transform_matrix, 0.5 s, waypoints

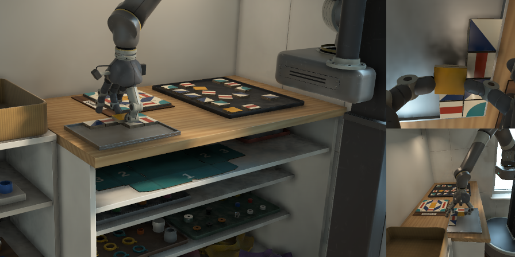R 496 412 39, 8 -1 -100, 99 -7 8, 41, tips 0 -34 159, 30 95 176, 0 30 161, -30 106 171. Base. Camera -820 1243 498, 73 -61 -30, -63 -78 4
matrix: 0.074 0.994 0.080 0.496 0.997 -0.073 -0.013 0.412 -0.007 0.081 -0.997 0.039; gripper: 0.041; thumb: 0.000 -0.034 0.159; index: 0.030 0.095 0.176; middle: 0.000 0.030 0.161; ring: -0.030 0.106 0.171
base: 0.000 0.000 0.000

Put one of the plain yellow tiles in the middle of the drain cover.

matrix: 0.028 0.996 0.087 0.497 1.000 -0.028 -0.004 0.428 -0.001 0.088 -0.996 0.029; gripper: 0.026; thumb: 0.000 -0.030 0.157; index: 0.030 0.096 0.175; middle: 0.000 0.023 0.158; ring: -0.030 0.100 0.174
